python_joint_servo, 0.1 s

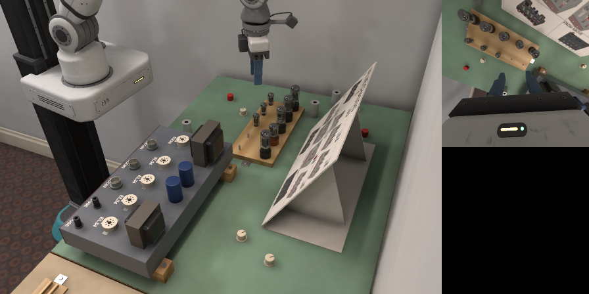R joints -12 32 90 0 58 -28, 625 116 237, -1 0 -100, 64 -77 0, 44. Torso joints 534. Base. Camera 1132 -745 795, -47 63 -62, 83 56 -6
arm.servo_j([-0.202, 0.558, 1.570, 0.001, 1.020, -0.491])
arm.gripper.move(0.044)
torso.move(0.534)
base.move(0.000, 0.000, 0.000)

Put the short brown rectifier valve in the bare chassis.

arm.servo_j([-0.206, 0.678, 1.484, -0.002, 0.977, -0.616])
